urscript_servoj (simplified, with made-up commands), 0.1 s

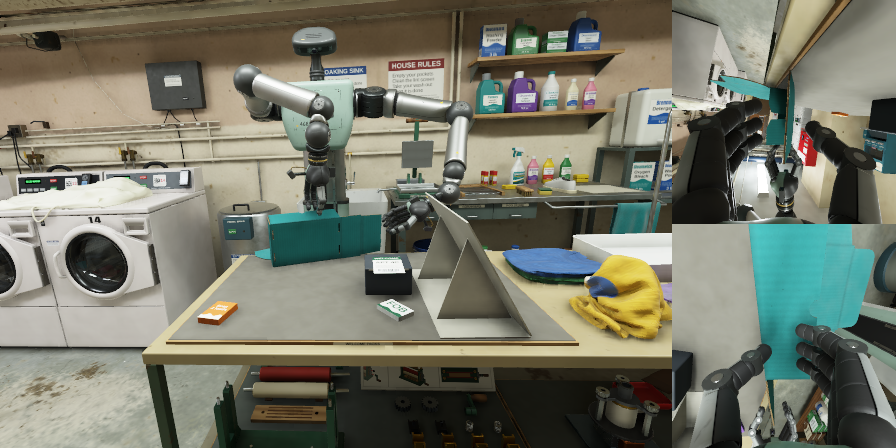R joints 100 -3 -117 76 -72 26 -34, 495 24 1015, -19 -8 -98, -90 -38 21, 28, tips 0 -24 145, 23 22 147, 0 22 147, -23 22 147. L joints 61 74 -109 94 -12 44 -48, 424 270 922, 12 -87 -47, 98 19 -10, 50, tips 0 35 145, 23 -33 147, 0 -33 147, -23 -33 147. Torso joints 859. Base. Camera 1567 146 1222, -97 -6 -24, -5 100 -4
right: servoj([1.7519, -0.0567, -2.0453, 1.3325, -1.2581, 0.4579, -0.5999])
right: rq_move(198)
right: set_thumb([0.000, -0.024, 0.145])
right: set_index([0.023, 0.022, 0.147])
right: set_middle([0.000, 0.022, 0.147])
right: set_ring([-0.023, 0.022, 0.147])
left: servoj([1.0725, 1.2840, -1.9111, 1.6444, -0.2045, 0.7653, -0.8355])
left: rq_move(154)
left: set_thumb([0.000, 0.035, 0.145])
left: set_index([0.023, -0.033, 0.147])
left: set_middle([0.000, -0.033, 0.147])
left: set_ring([-0.023, -0.033, 0.147])
set_torso([0.859])
set_base([0.000, 0.000, 0.0000])

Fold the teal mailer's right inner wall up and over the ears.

right: servoj([1.7518, -0.0560, -2.0457, 1.3321, -1.2578, 0.4580, -0.6008])
right: set_ring([-0.023, 0.021, 0.147])
left: servoj([1.1181, 1.1916, -1.9030, 1.4903, -0.2774, 0.8708, -0.8499])
set_base([0.000, 0.000, 0.0001])
